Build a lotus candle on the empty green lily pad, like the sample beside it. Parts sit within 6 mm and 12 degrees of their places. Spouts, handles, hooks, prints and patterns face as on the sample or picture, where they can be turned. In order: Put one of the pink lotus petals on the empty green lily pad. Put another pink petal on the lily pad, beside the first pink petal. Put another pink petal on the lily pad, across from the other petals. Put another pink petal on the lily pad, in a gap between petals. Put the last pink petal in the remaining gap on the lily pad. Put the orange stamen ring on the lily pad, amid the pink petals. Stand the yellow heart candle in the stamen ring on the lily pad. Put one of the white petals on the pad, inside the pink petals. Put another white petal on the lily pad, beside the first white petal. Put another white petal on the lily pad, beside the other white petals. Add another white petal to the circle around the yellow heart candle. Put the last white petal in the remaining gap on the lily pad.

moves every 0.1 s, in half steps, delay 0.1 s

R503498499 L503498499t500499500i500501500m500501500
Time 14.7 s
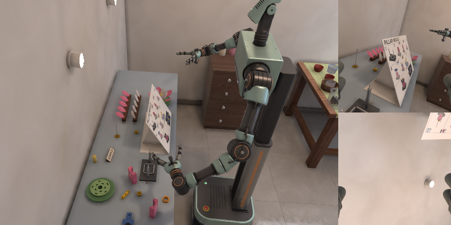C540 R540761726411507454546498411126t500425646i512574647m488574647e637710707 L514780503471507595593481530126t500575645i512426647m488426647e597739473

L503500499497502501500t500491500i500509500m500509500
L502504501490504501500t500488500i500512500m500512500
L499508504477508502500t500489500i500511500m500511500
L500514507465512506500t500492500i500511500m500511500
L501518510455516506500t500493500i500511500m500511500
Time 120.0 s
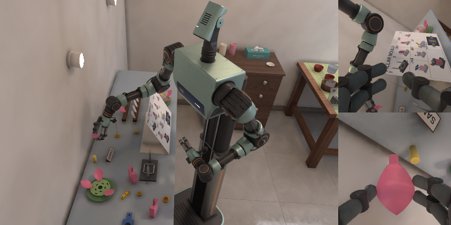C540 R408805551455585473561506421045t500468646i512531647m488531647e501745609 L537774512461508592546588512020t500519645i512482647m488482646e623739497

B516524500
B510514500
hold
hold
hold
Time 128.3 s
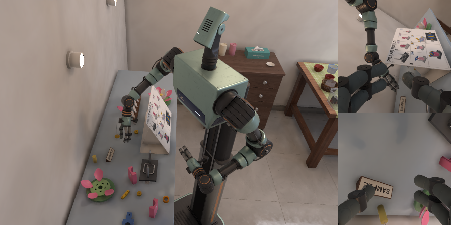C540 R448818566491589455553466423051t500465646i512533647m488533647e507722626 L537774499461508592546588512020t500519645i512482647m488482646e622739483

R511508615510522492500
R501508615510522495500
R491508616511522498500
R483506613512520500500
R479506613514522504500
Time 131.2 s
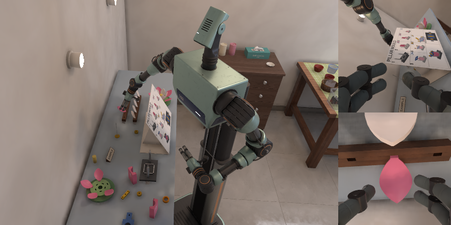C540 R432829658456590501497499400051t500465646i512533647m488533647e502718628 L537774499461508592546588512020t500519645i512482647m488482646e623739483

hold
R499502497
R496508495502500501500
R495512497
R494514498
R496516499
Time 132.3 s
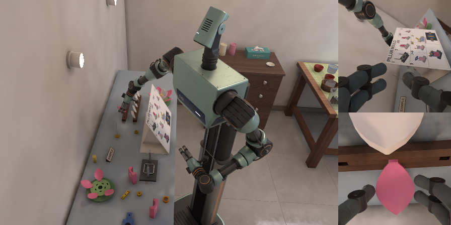C540 R430835657456590501497500400051t500465646i512533647m488533647e498726621 L537774499461508592546588512020t500519645i512482647m488482646e623739483

hold
Rt500501500i500499500m500499500
Rt500505499i500497499m500497499
Rt500504500i500497500m500497500
Rt500502500i500498500m500498500
Rt500504499i500497500m500496500
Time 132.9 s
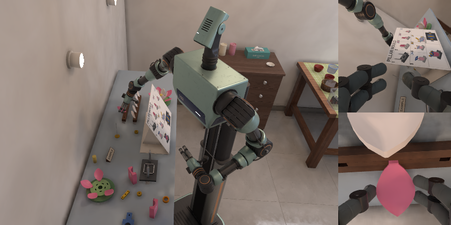C540 R430835657456590501497500400047t500468645i512532646m488532646e498726621 L537774499461508592546588512020t500519645i512482647m488482646e623739483

hold
R500494500t500505499i500496499
R500486500m500496499
R500480500
R502476501502498501500i500497500
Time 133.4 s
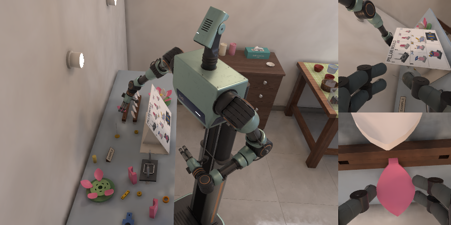C540 R430834658456590501497500400045t500469645i512531646m488531646e499725622 L537774499461508592546588512020t500519645i512482647m488482646e623739483

R502474494498500499500
R501472479494504494500
R504474462490508489500
R507476445488512485500
R511476433489514481500
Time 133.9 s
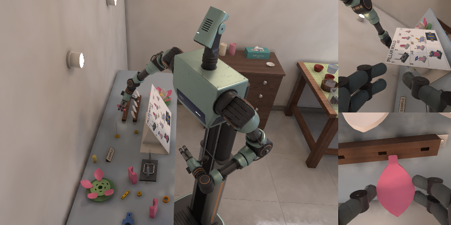C540 R430828654459591499494497400045t500469645i512531647m488531646e501716629 L537774499461508592546588512020t500519645i512482647m488482646e623739483

R514478428490518479500
R519480424492520480500
R523484424493522481500
R533486424494524480500
R545488424498528477500
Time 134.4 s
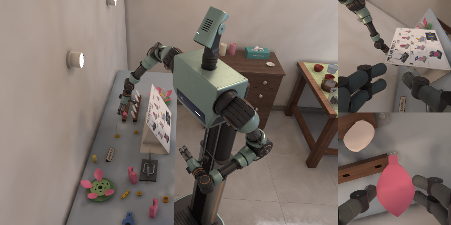C540 R435823633477597497475491404045t500469645i512531647m488531646e498704634 L537774499461508592546588512020t500519645i512482647m488482646e623739483

R556490425503532478500
R562490428505534482500
R560484430507538483500
R556474425511548483500
R543464420514556485500
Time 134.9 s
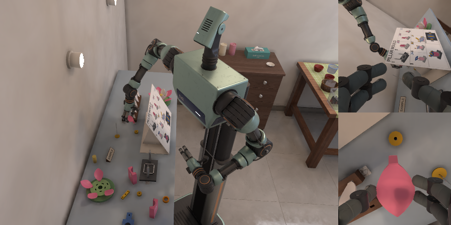C540 R449821615493600503449499414045t500469645i512531647m488531646e495698635 L537774499461508592546588512020t500519645i512482647m488482646e623739483

R522456423514558493500
R503456433514556497500
R493460448513552499500
R491470463509542501500
R494480477506528502500
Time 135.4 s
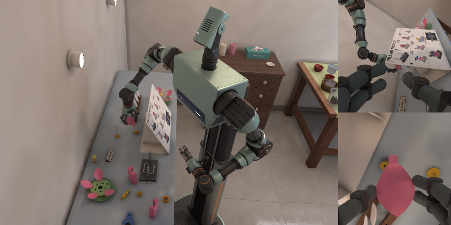C540 R454810597505599516414512450045t500469645i512531647m488531646e495704633 L537774499461508592546588512020t500519645i512482647m488482646e622739483

R497490486503514499500
hold
R501498498500502500500
hold
hold
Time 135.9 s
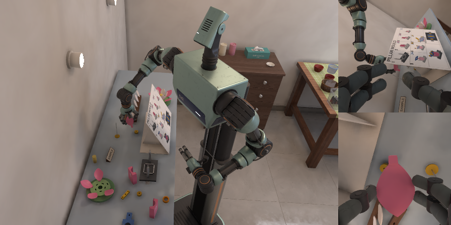C540 R453808594507598518408513463045t500469645i512531647m488531646e496708631 L537774499461508592546588512020t500519645i512482647m488482646e622739483

hold
hold
hold
R503500499
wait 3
B501501500
B505507500
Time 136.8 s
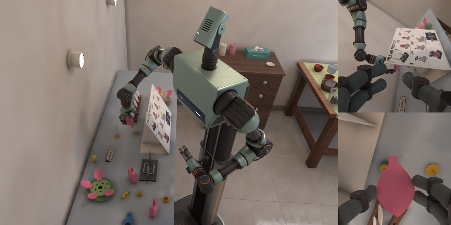C540 R453808594507598518408513463045t500469645i512531647m488531646e496708631 L537774499461508592546588512020t500519645i512482647m488482646e622739483

B511517500
B518527500
B524536500
B529544499
B532549499
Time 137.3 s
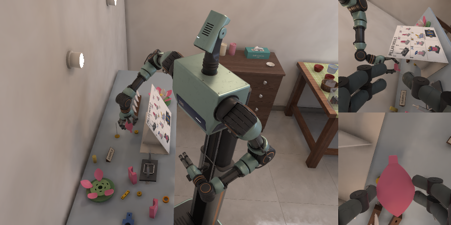C540 R453808582507598517408513463045t500469645i512531647m488531646e496708619 L536774488461508592546588512020t500519645i512482647m488482646e622739470

B535553500
B537555500
B537555499
B536554499
B534551500
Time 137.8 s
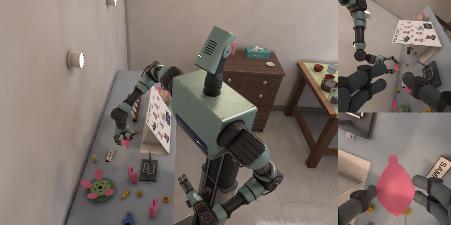C540 R452808544507598518408513463045t500469645i512531647m488531646e495708585 L535774449461508592546588512020t500519645i512482647m488482646e621739437

B530545500
B526538500
B521531500
B515523500
B508513500
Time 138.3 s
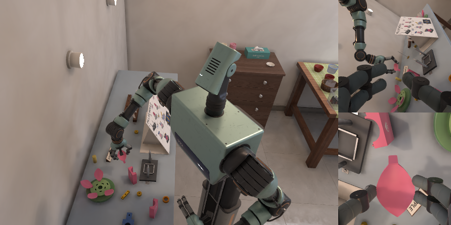C540 R451808518507598518408514463045t500469645i512531647m488531646e493708557 L534774423461508592546588512020t500519645i512482647m488482646e620739409

hold
hold
hold
hold
hold
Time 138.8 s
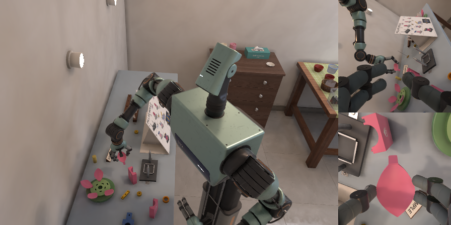C540 R451808517507598518408513463045t500469645i512531647m488531646e493708554 L534774422461508592546588512020t500519645i512482647m488482646e620739405

hold
R502496494
hold
hold
R499500497502508501500
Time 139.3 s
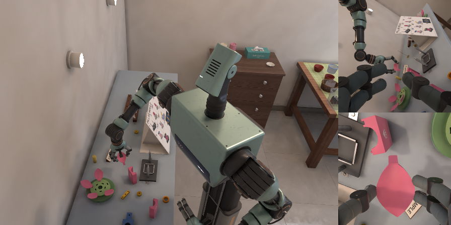C540 R451808516507598518408513463045t500469645i512531647m488531646e493708553 L534774421461508592546588512020t500519645i512482647m488482646e620739405

R494502491504518501500
R489506481508534503500
R484510470511546502500
R480512465513556502500
R478514464516558501500
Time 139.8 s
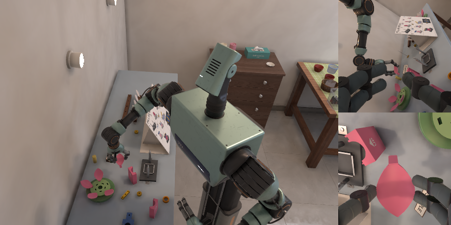C540 R448810512512597521401514491045t500469645i512531647m488531646e498721547 L534774421461508592546588512020t500519645i512482647m488482646e620739405

R476514463518560502500
R475514462518560502500
R475514462519560500500
R476514460522560500500
R477512461523558498500
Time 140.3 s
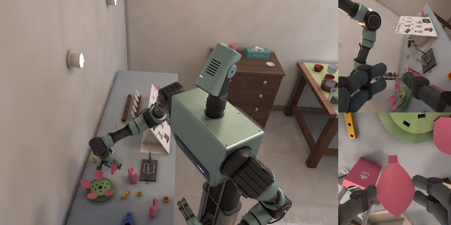C540 R441814502526593526413510548045t500469645i512531647m488531646e495740526 L534774421461508592546588512020t500519645i512482647m488482646e620739405

R479510462524556496500
R483506467522548495500
R489506473518536495500
R495520485511520498500
R500534493506508499500
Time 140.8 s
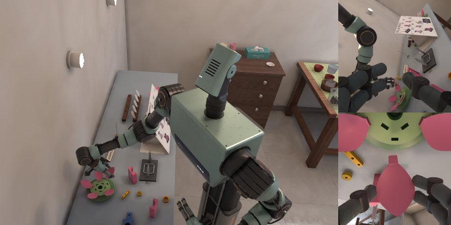C540 R436817494542586529442501581045t500469645i512531647m488531646e484746505 L533774421461508592546588512020t500519645i512482647m488482646e620739405

R503534499
R500524500
R503516499499500502500
R503508499
hold
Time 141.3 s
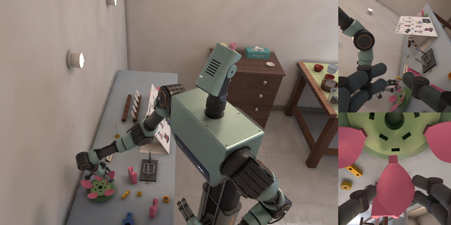C540 R436824493543586529443500582045t500469645i512531647m488531646e482746500 L534774421461508592546588512020t500519645i512482647m488482646e620739405

hold
hold
R503498502501500503500
R504500505501500506500
R506502506501502506500
R504502505502502504500
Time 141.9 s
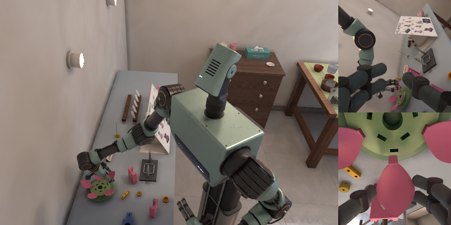C540 R437825494540587530443498582045t500469645i512531647m488531646e483746501 L534774421461508592546588512020t500519645i512482647m488482646e620739405

R503508502502500504500
R504514501
R503514499
R500510500
R500510500
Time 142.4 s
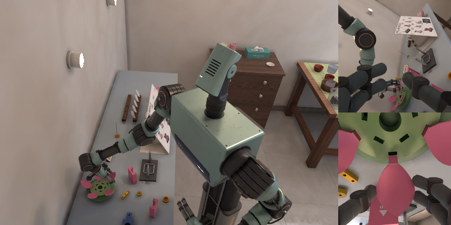C540 R437828495539587530444496583045t500469645i512531647m488531646e484747500 L534774421461508592546588512020t500519645i512482647m488482646e620739405

R503510499
R503510499
R503508499
R503508499
R502508501
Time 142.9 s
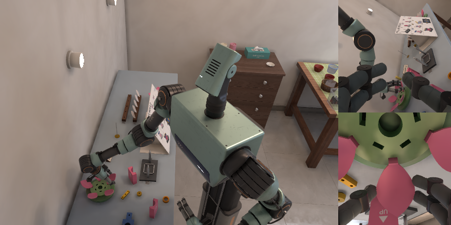C540 R437831495539587530444496583045t500469645i512531647m488531646e483747499 L534774421461508592546588512020t500519645i512482647m488482646e620739405

R502504501
hold
hold
Rt500502500i500498500m500498500
Rt500501500i500499500m500499500
Rt500499500i500502500m500502500
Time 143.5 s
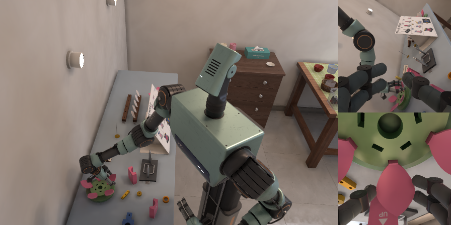C540 R437832495539587530444496583046t500468645i512531647m488531646e483747498 L534774421461508592546588512020t500519645i512482647m488482646e620739405

Rt500498500m500502500
Ri500502500
hold
Rt500499500
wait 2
R498484496
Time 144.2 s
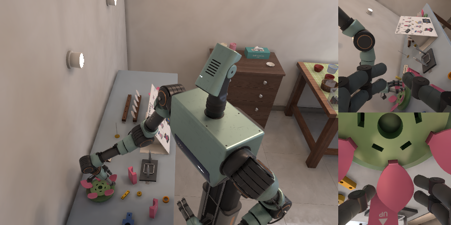C540 R437832495539587530444496583050t500466645i512533647m488533646e483747498 L534774421461508592546588512020t500519645i512482647m488482646e620739405

R496470495
R497462493
R505462492499496502500
R522458488496490507500
R543454485495482511500
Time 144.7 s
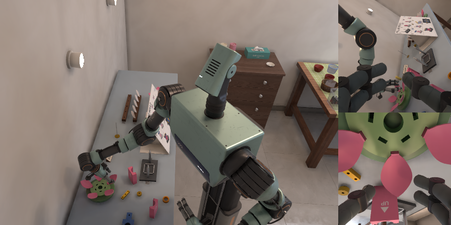C540 R437824493537588530442496581050t500466645i512533647m488533646e485747501 L533774421461508592546588512020t500519645i512482647m488482646e620739405

R570458481493476514500
R589464474488472514500
R596474470487470513500
R600484465485468512500
R605500464482468510500
